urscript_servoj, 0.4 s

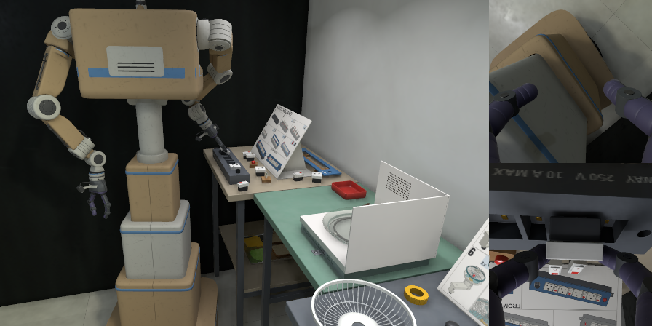R joints 62 2 -124 71 -82 -33 160, 323 -283 932, 17 -54 -83, 96 27 1, 37, tips 0 -24 145, 0 30 148. L joints -30 18 -42 73 -1 -45 -77, -56 224 757, -18 -2 -98, 53 84 -11, 58, tips 0 38 146, 0 -37 147. Torso joints 756. Base. Camera -1364 -357 1454, 94 -2 -34, -1 -100 1
servoj([1.0779, 0.0390, -2.1598, 1.2335, -1.4297, -0.5845, 2.7899]) # right
rq_move(180) # right
set_thumb([0.000, -0.024, 0.145]) # right
set_index([0.000, 0.030, 0.148]) # right
servoj([-0.5166, 0.3206, -0.7282, 1.2685, -0.0200, -0.7892, -1.3446]) # left
rq_move(138) # left
set_thumb([0.000, 0.038, 0.146]) # left
set_index([0.000, -0.037, 0.147]) # left
set_torso([0.756])
set_base([0.000, 0.000, 0.0000])

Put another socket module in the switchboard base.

servoj([1.0796, 0.0357, -2.1535, 1.2399, -1.4409, -0.5829, 2.7980]) # right
rq_move(182) # right
set_thumb([0.000, -0.026, 0.145]) # right
set_index([0.000, 0.032, 0.148]) # right
servoj([-0.5150, 0.3196, -0.7271, 1.2664, -0.0216, -0.7887, -1.3445]) # left
rq_move(136) # left
set_index([0.000, -0.038, 0.147]) # left
set_base([0.000, 0.000, 0.0002])
